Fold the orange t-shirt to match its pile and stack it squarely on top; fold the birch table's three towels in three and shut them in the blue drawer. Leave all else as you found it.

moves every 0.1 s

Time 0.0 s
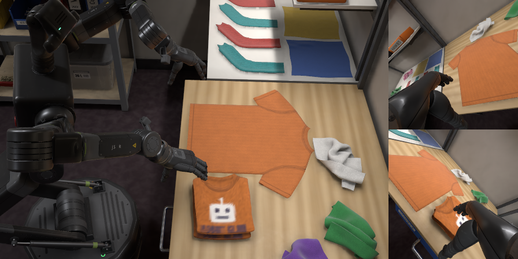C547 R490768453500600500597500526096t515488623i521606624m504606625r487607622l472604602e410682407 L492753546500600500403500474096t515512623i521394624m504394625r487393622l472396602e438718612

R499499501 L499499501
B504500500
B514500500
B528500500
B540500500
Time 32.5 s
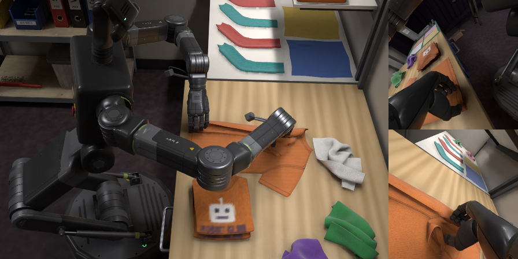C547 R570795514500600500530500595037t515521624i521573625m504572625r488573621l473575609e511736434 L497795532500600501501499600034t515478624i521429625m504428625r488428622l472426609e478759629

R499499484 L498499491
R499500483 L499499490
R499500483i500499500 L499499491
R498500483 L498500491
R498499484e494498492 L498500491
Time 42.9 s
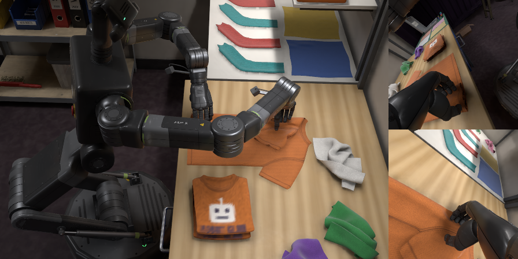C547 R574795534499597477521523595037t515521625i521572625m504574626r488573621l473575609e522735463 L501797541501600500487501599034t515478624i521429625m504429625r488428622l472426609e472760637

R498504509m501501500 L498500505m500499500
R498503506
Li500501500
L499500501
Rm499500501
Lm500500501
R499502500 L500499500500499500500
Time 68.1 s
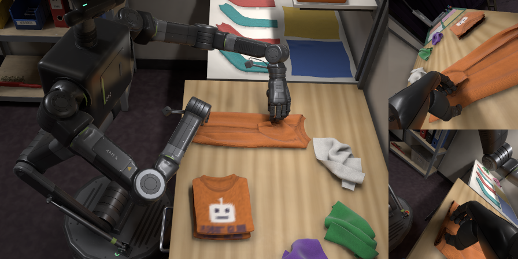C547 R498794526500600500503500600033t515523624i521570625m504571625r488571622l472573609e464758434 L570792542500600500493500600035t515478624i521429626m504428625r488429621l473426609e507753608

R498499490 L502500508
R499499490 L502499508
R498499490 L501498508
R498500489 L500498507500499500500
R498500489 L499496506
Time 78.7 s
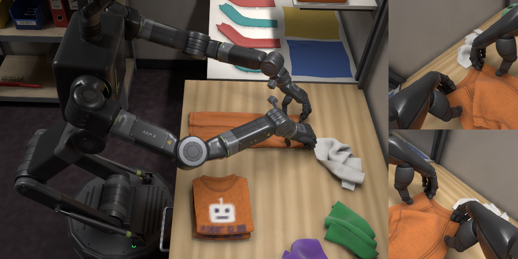C547 R589796512501598521598495521042t515518624i521575625m504575625r487576622l472578609e495751461 L591796542499598479405505529042t515481625i521425626m504425625r488425621l472422609e500755596

R498503500t500505500i500496500m500495500r500495500l500494500 Lt500495500i500506500m500505500r500505500l500504500
R497503500i500496500m500495500r500495500l500494500 L497504501t500494500i500506500m500505500l500504500
R497503500t500505500i500496500m500495500r500495500l500494500 L496504501i500506500m500505500r500504500l500505500
R497503500i500496500m500495500r500495500l500495500 L496504501t500494500i500506500m500505500r500504500l500505500
R497503500t500504500i500496500m500495500r500495500l500495500 L497504501t500495500i500506500m500505500r500504500l500505500
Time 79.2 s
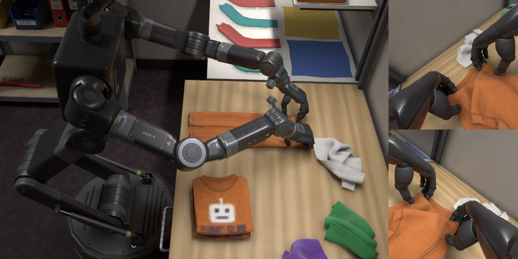C547 R588796512501598521598495521030t515523624i521569625m504567625r488568622l472568609e494752460 L590796542499598479405505529027t515476625i521435626m504432625r488431621l472430609e499755598

R497503499t500504500i500496500m500495500r500495500l501495500 L497504501t500495500i500506500m500505500r500504500l500505500
R496503499t500504500i500496500m500495500r500495500l501495500 L497504501t500494500i500506500m500505500r500504500l500505500
Rt500504500i500496500m500495500r500495500l500495500 L496504501t500494500i500507500m500505500r500504500l500505500
R496503500t500504500i500496500m500495500r500494500l500496500 L496504501t500494500i500507500m500506500r500504500l500506500
Rt500504500i500496500m500495500r500494500l500496500 L496504501t500493500i500507500m500506500r500505500l500506500
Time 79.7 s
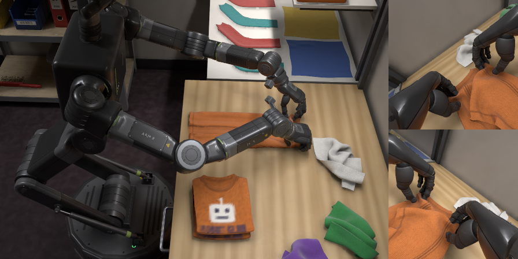C547 R587796512501598521598494521019t515528624i521563625m504561626r487559622l472561609e494752458 L589796542499598479405506529012t515470625i521444626m504440626r488437622l472438609e498756599

R496503499t500504500i500496500m500494500r500494500l500495500 L496504501t500493499i500507499m500506499r500505500l500506500
R496503499t500505500i500496500m500494499r500494500l500495500 L496504501t500493499i500508498m500506499r500505500l500506500
R496504499t500505500i500495500m500494499r500494500l500495500 L496504501t499493499m500506499r500505500l500506500
R496504499t500505500i500495500m500494499r500494500l500495500 Lt499498500m500506500r500505500l501506500
Rt500505500i500495500m500494500r500494500l500495500 L497504501i499502499m500506499r500506500l501506500
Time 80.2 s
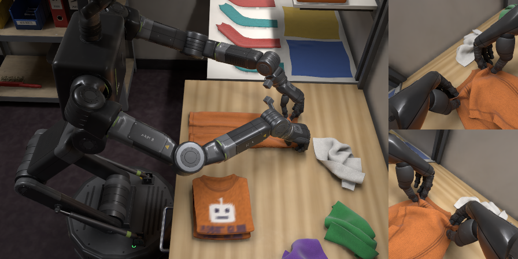C547 R586796511502598521597494521008t515532625i521556625m504554626r487550622l472553609e493753457 L588796543500598479405506529004t516467625i522449626m504445626r488444622l472447610e498757600

Rt500506500i500495500m500494500l500495500 Lt499499499m500507499r500506500
Rt500507500i500495500m500499499 Lt500487496i499506498m501504498r500508499
Rt500504500i500494500 Lt502470488i498515494m501508496
R498504499t500503499i500494499 Lt505456477i498523488m501511493
Rt501514496i499494498m501494498 Lt506454473i499526486m501512492
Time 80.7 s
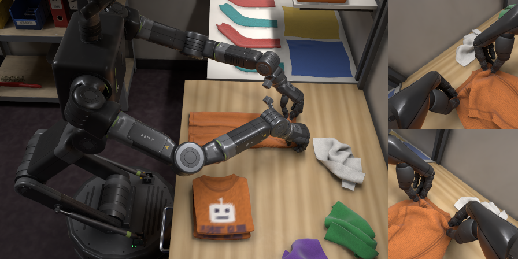C547 R586796511502598521597494521004t515534625i522551626m503555626r487547622l472549609e493753457 L588797543500598479405506529000t515463624i519448626m503448625r487451622l473451610e498757600

Rt503530488i498486494m501489496 Lm501512493
Rt506544476i497478488m501485493 Li498528486
Rt507546472i497475486m501485492
Lm504512494
Rt507544473m503487493r500501500 Lt506455473
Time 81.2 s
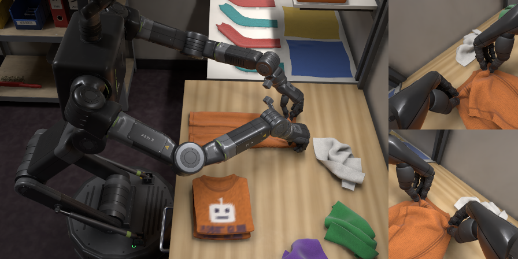C547 R586796511502598521597494521000t516539624i522552626m505551625r487547622l472549609e493753457 L588797543500598479405506529000t516463624i522448626m503449625r487452622l473451610e498757600

hold
L498504501
R499503499
R498500499500501500500 L498500501500499500500m500513493
R497495498501502500500 L497495502499499500500
R495489498502503499500 L495489502498498499500
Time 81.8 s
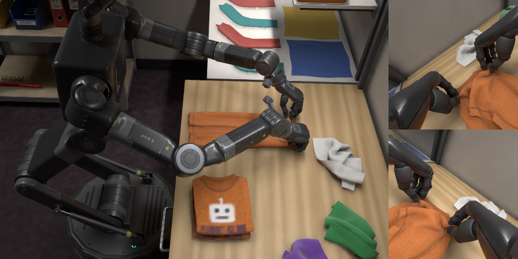C547 R585795511502598522598494520000t516539624i522552626m505552626r488547622l472549609e492754456 L587796543500598478404506528000t517463624i522448626m508449625r488452622l473451610e497758601

R492483498502504498500 L493482503497496498500
R489480499503504498500 L489479502497495498500
R487480498503505498500 L486479503496495498500
R484482500503505498500 L484481502496496498500
R481483500503504498500 L482482502497496499500
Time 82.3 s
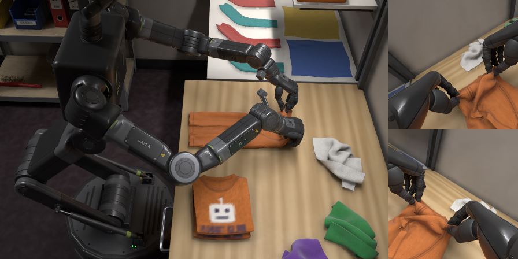C547 R580786511508596526599489511000t516539624i522552626m505552626r488547622l472549609e489755449 L582786544506596472403512520000t517462624i522448626m509449625r488452621l473451610e494760608

R480485501503504498500 L480485501497496499500
R479488501503503499500 L480487501497496499500
R482492501502503499500 L482492501498497499500
R486493500 L486494501499498499500
R492496500501501500500 L491497501499499500500
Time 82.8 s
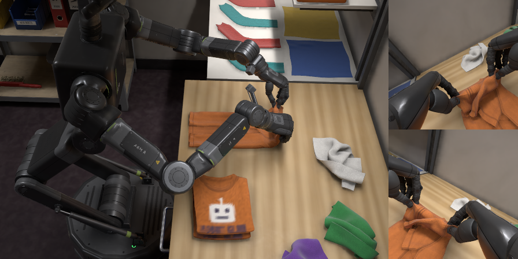C547 R571781511512595529599486506000t516539624i522552626m505552626r488547622l472549609e485758443 L573782544509595469402514514000t517462624i522448626m509448625r488452621l473451610e490764614

hold
hold
hold
hold
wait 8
R495496500 L495496500
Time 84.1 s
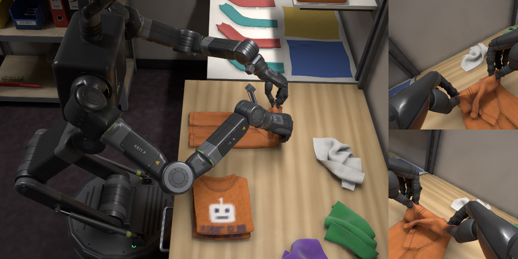C547 R571781511511595530599487506000t516539624i522552626m505552626r488547622l472549609e485758442 L573782544509595469402514514000t517462624i522448626m509448626r488452621l473451610e490764614

R490492501500501499500 L491492500500499499500
R485487500501502499500 L485487501
R481485501501502499500e495498490 L481484501499498499500
R477484501501502499500 L478483502498498499500
R475484501501502498500 L476483502498498499500
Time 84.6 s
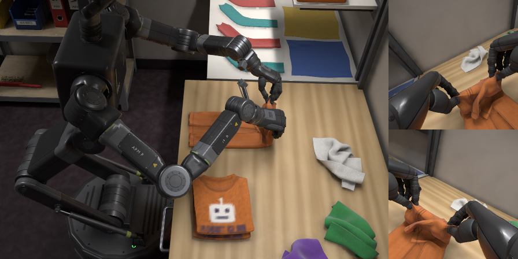C547 R564776511514594531599485503000t515539624i522552626m505552626r488547622l472549609e483757438 L566776544511594468402516512000t517462624i522448626m509448626r488452621l473451610e488765617

R474485501501502498500 L474485501499498498500e494501511
R473487501501502498500 L473487501499498498500
R473491501502502499500 L473491501499498499500
R473494501502502499500 L473493501498498499500
R473497501501502499500 L473497501498498499500
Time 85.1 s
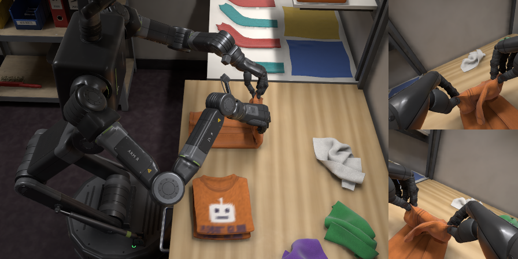C547 R551770512518593533598481498000t515539624i522552626m505552626r488547622l472549609e478759434 L553770545515593466402519508000t517462624i522448626m509448626r488452621l473451610e484767623

R472499501501502498500 L472499501499498499500
R472502501 L472502502499498499500
R471504501501502499500e488506491 L471504502499498499500
R470506501501502499500 L471506502498498499500
R470508501501502499500 L471507501498498499500
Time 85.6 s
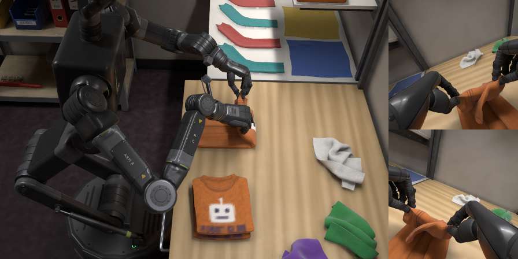C547 R537772512522592534598479494000t515539624i522552626m505552626r488547622l472549609e472763430 L539772545519591464402521503000t517462624i522448626m509448626r488453621l473451610e477772626

R471508501502502499500 L471508501499497499500
R472509501502502499500 L471509501499497499500e485509507
R473510501501502498500 L473510501499498499500
R474511502500502499500 L474511501499498499500
R475512501500502499500 L476512501499498499500
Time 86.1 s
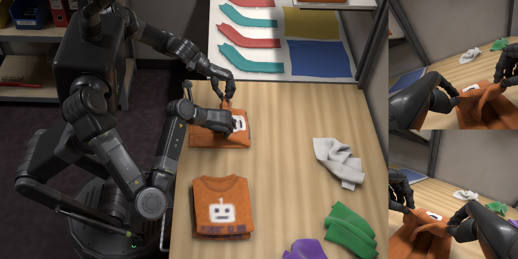C547 R524777513526590535597476490000t515539624i522552626m505552626r488547622l472549609e464769428 L526777546522590463403523498000t517462624i522448626m509448626r488453621l473451610e468777630

R476514501501502499500e485508496 L476513501
R477516501e484508496 L477516500500499499500
R478517501500502500500e484510498 L478518500500498499500
R480518501500502500500 L480519501
R483517501 L483517501500499500500
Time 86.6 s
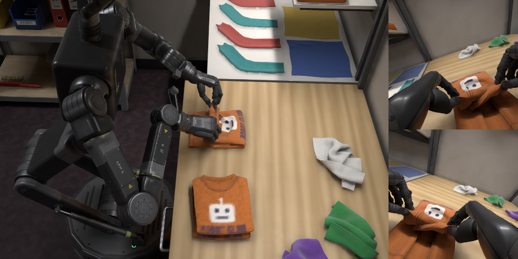C547 R513785513528590535596475487000t515539624i522552626m505552626r488547622l472549609e456774426 L515785546525590463403525496000t517462624i522448626m509448626r488453621l473451610e458782632

R487515500500501499500 L487514501500499500500
R491511500 L491510500
R495506500 L495505500
L498502500
hold
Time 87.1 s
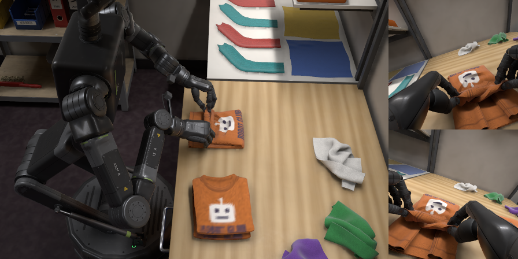C547 R509790513529589535596474486000t515539624i522552626m505552626r488547622l472549609e451776426 L511790546525589463403525495000t517462624i522448626m509448626r488453621l473451610e452783633

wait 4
R501499500 L501500500
hold
R501500500
L501499500
hold
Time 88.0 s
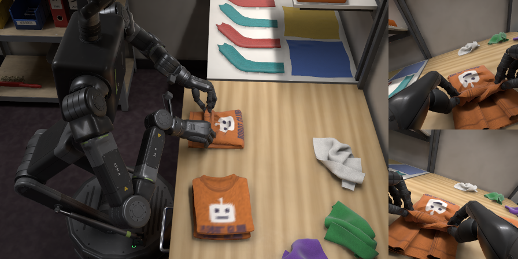C547 R509790513529589535596474486000t515539624i522552626m505552626r488547622l472549609e452776426 L511790546525590463403525495000t517462624i522448626m509448626r488453621l473451610e453783633

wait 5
Rt506542474i497475487r500501500l500501500 Lt505457474i496527486m496513493
R500499500499499501500t504527486i498488494m499496496r499509501l498508501 L500500500501501501500t502471486i498514493m496505496r499492502l498494501
R500499500498498503500t501499498i499510500m499513500r499521502l498519502 L500500500502502502500t499500497i499491500m496488499r499482502l498480501
R501499500498497503500t500479500i500520500m499522500r500524501l500525500 L500499500502502503500t498519500i499479499m497478500r499472501l500472500
R501499500498497504500t500474501i500520499m500519499r501522499 L500499500502503503500t498525501i498479500m498483500r500479500l501479499
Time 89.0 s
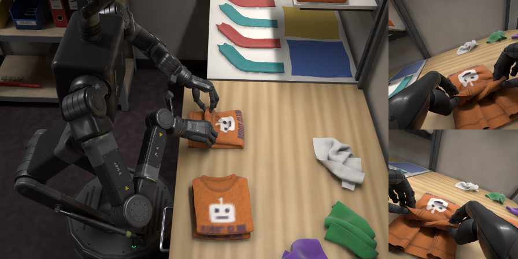C547 R509790513526591534597477489011t515536623i521561626m504564626r487565623l470566611e453775426 L511790546522591464403523497011t516464623i522439626m505437625r487435623l471433611e454783633

R501499500497497504500t500477501i500518499m500516499r501511498l502510499 L500499499503503503500i499482499m499485500r501489498
R500498501497496504500t500492500i500508499m500506499r500505499l501506499 L501499499504504504500t500508500i499493499m499494499r501496499l501496499
R500498501497496504500i500502500m500502500 L500499499503504504500t500501500m500497500
R501499501497496504500t500502500 L501498499503504504500t500499500r500499500
R501499501497496504500 L500499500503503504500i500501500
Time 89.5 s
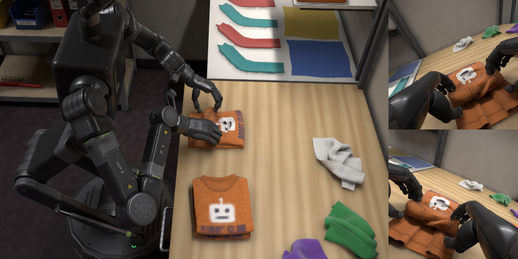C547 R509790513517594530598483496046t515516624i521577625m504577625r487577622l472579609e457773426 L511790546514594468401516504045t515483624i521423625m504423625r487423622l473421609e459781632

R500499501497496505500 L500499499503503504500
R500499500498497505500 L500499499503504504500
R500499500498497504500 L500499499503504503500
R500499500498497503500 L500499499503503503500
R500499501498497502500 L500500499502502502500
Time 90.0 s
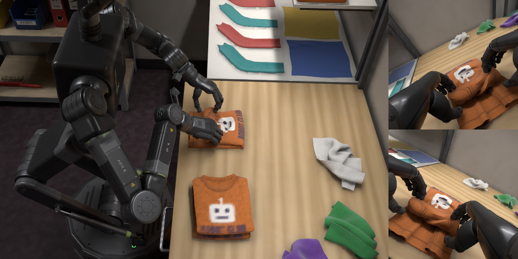C547 R509790513509596527600490502045t515517624i521576625m504577625r487577622l472579609e460771426 L511790546507596472401510511044t515483624i521424625m504423625r487423622l473421609e463779631

R500499501498498502500 L500499500502502502500
L500499500501501501500
L500499500
Le501497502
hold
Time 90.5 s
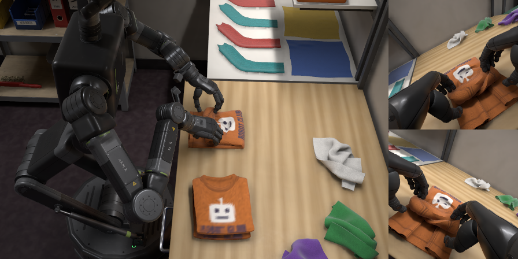C547 R509790514506596525600492504045t515517624i521576625m504577625r487577622l472579609e461770427 L511790546505596474401508512044t515483624i521424625m504423625r487423622l473421609e464779631

hold
hold
R498500500 L498500500
R497500501500499501500 L496500499500501501500
R495501502500498502500 L494500499501503502500
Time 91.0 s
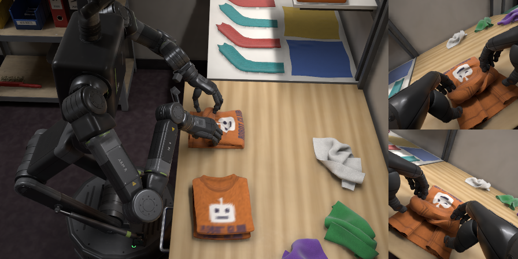C547 R508790514505597525600493505045t515517624i521576625m504577625r487577622l472579609e461770427 L510790545503597474401507513044t515483624i521424625m504423625r487423622l473421609e464778631

R494501503499497503500 L493500499501504503500
R492501502499497503500 L492500499501503503500
R490500502499497502500 L491500499501502502500
R490499501e500498498 L490500500
R489499501e500499498 L489500500
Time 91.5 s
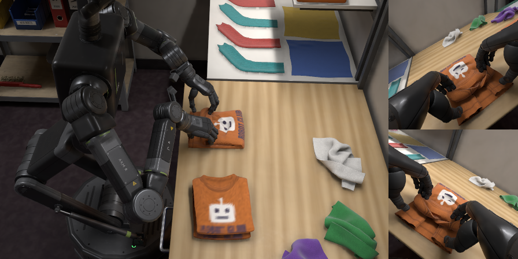C547 R504791515501597524600496509045t515517624i521576625m504577625r487577622l472579609e461770427 L505791545499597476402504517044t515483624i521424625m504423625r487423622l473421609e464778631

R489499500 L489499501
R489500500 L489499500
R490499500 L489499501
R489499501 L489500500
R490499501 L490500500
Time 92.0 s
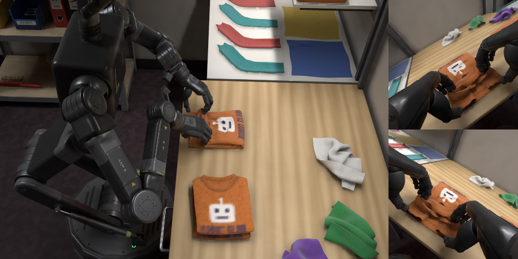C547 R498791515501597524600496509045t515517624i521576625m504577625r487577622l472579609e460771426 L500791545499597476402504517044t515483624i521424625m504423625r487423622l473421609e462779632

R491499501 L491499500
R493500501
R496500501500500501500 L498500500
R499500501
hold
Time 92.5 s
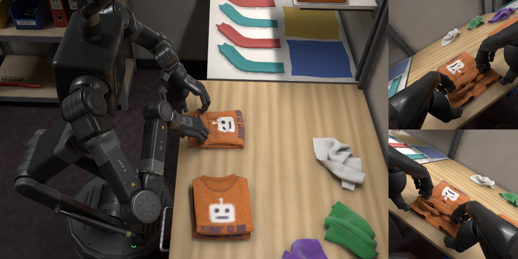C547 R496791515501597524600497509045t515517624i521576625m504577625r487577622l472579609e460772427 L498791545499597476402504517044t515483624i521424625m504423625r487423622l473421609e461780632

L500499500
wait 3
L499499500500501501500
L498499500500501502500
hold
L499500500500500501500
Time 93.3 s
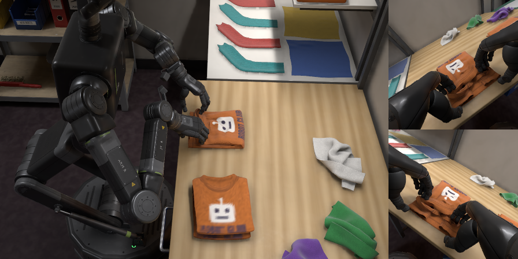C547 R496791515501597524600497509045t515517624i521576625m504577625r487577622l472579609e460772427 L497791545497597476402502518044t515483624i521424625m504423625r487423622l473421609e462780632

hold
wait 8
B499500500
hold
B498500500
B498500500
